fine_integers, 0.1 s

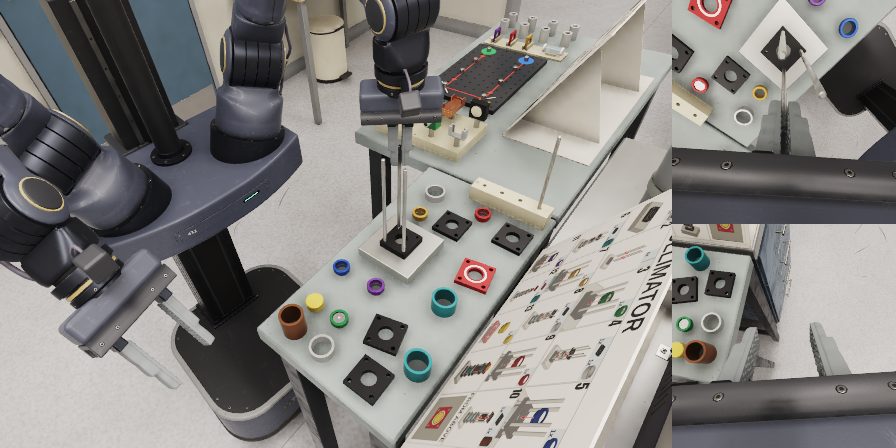R 510 -217 177, 60 22 -77, 35 -94 0, 48. L 461 193 197, -1 0 -100, -72 -70 0, 5. Base. Camera 834 -220 630, -56 41 -72, 67 74 -9
51022,-21659,17670,-27996,-5035,-10210,4761,46127,19345,19739,28941,-12190,-91,502,0,0,0

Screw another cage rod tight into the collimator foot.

51016,-21642,17675,-28000,-5038,-10210,4761,46147,19357,19773,27577,-15030,-109,16,-10,10,-3
